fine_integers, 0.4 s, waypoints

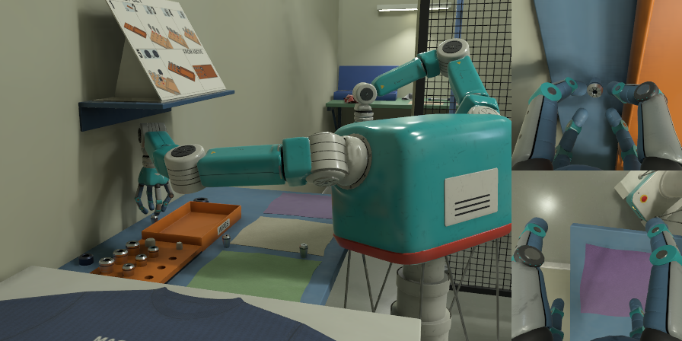R 434 -213 142, 0 0 -100, 0 100 0, 126, tips 0 -73 123, 72 0 123, 0 72 123, -72 0 123. L 581 457 53, 4 1 -100, -12 -99 -2, 35, tips 0 24 123, 24 0 123, 0 -24 123, -24 0 123. Base. Camera -792 1021 488, 81 -54 -22, -56 -83 -1
43387,-21313,14211,8,-31398,9,12610,0,-7257,12321,7238,0,12328,0,7239,12327,-7238,0,12328,58071,45688,5331,-31195,1869,-580,3459,0,2407,12294,2417,0,12298,0,-2392,12325,-2386,0,12323,0,0,0

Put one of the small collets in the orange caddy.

43376,-21311,14213,7,-31405,8,12610,0,-7253,12323,7235,0,12329,0,7235,12329,-7235,0,12329,58467,45641,2561,-31186,1875,-583,3442,0,2380,12362,2379,0,12310,0,-2423,12336,-2419,0,12334,0,2,-6
